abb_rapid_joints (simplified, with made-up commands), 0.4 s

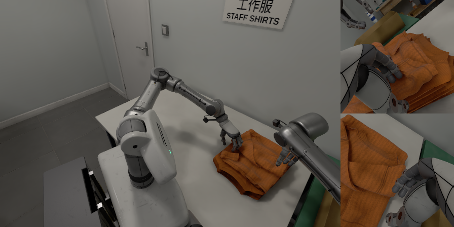R joints 85 57 -61 115 84 -94 75, 606 -143 188, -33 0 -94, 94 0 -33, 40, tips 14 22 134, 25 79 136, 7 79 135, -12 80 131. L joints 89 65 -89 117 118 -30 -30, 576 88 73, 2 -18 -98, -12 98 -18, 44, tips 14 -21 134, 25 -81 136, 6 -81 136, -11 -82 131. Torso joints 587. Base. Camera -4 -257 792, 40 67 -63, 85 -53 -2
T_ROB_R: MoveAbsJ [84.7,57.1,-61.0,115.0,84.3,-94.0,75.1], v10, fine, tool0;
T_ROB_R: g_MoveTo 40.5;
T_ROB_R: Set_thumb [13.9,22.2,134.2];
T_ROB_R: Set_index [24.7,79.1,135.8];
T_ROB_R: Set_middle [6.6,78.6,135.1];
T_ROB_R: Set_ring [-11.5,79.9,131.2];
T_ROB_L: MoveAbsJ [89.1,65.4,-89.5,117.3,118.0,-29.8,-30.0], v10, fine, tool0;
T_ROB_L: g_MoveTo 44.2;
T_ROB_L: Set_thumb [13.6,-20.6,134.3];
T_ROB_L: Set_index [24.9,-81.3,135.6];
T_ROB_L: Set_middle [6.1,-80.9,135.6];
T_ROB_L: Set_ring [-11.4,-82.0,131.2];
Set_torso [586.5];
Set_base [0.0,0.0,0.0];

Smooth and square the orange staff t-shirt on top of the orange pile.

T_ROB_R: MoveAbsJ [84.6,57.1,-61.1,115.1,84.2,-93.9,75.1], v10, fine, tool0;
T_ROB_R: g_MoveTo 40.4;
T_ROB_R: Set_thumb [14.1,21.4,134.1];
T_ROB_R: Set_index [24.7,79.6,135.6];
T_ROB_R: Set_middle [6.6,79.1,135.2];
T_ROB_L: MoveAbsJ [88.7,64.2,-91.2,116.9,117.1,-28.3,-30.7], v40, fine, tool0;
T_ROB_L: Set_thumb [13.9,-20.4,134.3];
T_ROB_L: Set_index [24.9,-81.7,135.6];
T_ROB_L: Set_middle [6.0,-80.9,135.5];
T_ROB_L: Set_ring [-11.4,-82.4,131.2];
Set_torso [587.9];
Set_base [0.1,0.0,0.0];
